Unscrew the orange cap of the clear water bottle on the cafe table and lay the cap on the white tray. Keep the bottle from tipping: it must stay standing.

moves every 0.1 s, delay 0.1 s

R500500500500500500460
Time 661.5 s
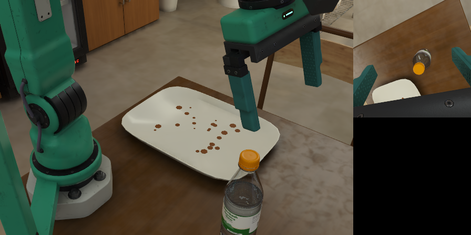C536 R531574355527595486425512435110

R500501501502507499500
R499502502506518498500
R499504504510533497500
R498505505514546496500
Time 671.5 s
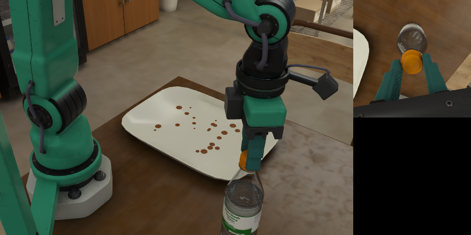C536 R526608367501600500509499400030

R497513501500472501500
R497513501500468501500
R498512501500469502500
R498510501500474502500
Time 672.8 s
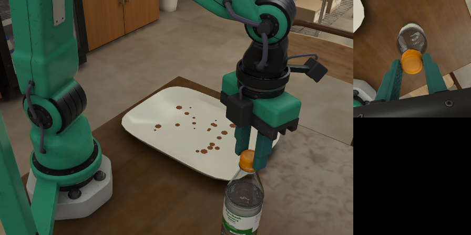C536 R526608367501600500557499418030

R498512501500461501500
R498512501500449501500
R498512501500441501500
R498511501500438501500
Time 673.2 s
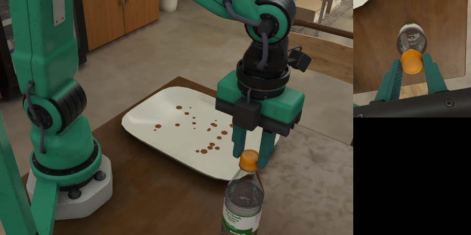C536 R526608367501600500586499449030

R498510501500438501500
R498510501500438501500
R498509501500437501500
R498508501500437501500
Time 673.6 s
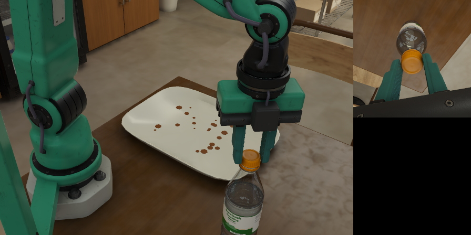C536 R527608367501600500597499526030

R498508501500437501500
R498507501500437501500
R498506501500437501500
R498506501500437501500
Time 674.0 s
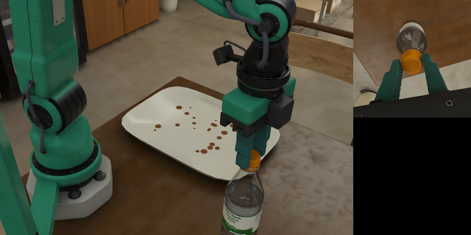C536 R527608367501600500555500583030

R498506500500437501500
R498505500500437501500
R498505500500437501500
R498505500500438501500
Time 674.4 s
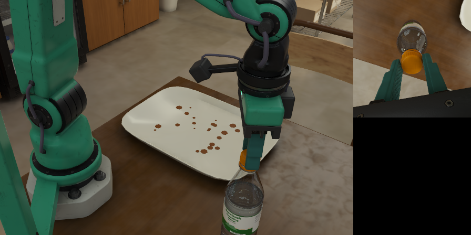C536 R527608367501600500496500600030

R499505500500438501500
R499505500500437501500
R499505500500437501500
R498505500500437500500
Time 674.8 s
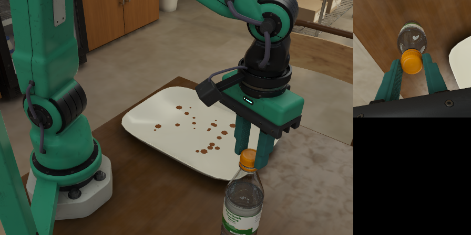C536 R527608367500600500431500572030

R498505500500437500500
R499505500500437500500
R499505500500437500500
R499505500500438500500
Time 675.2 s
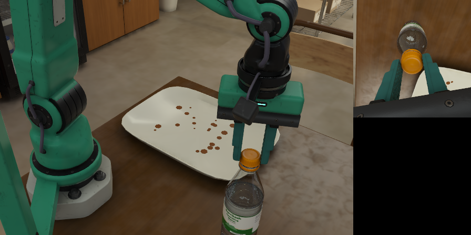C536 R527608367500600500400500500030

R499506500500438500500
R499506500500438501500
R499506500500437501500
R499503500500446500500
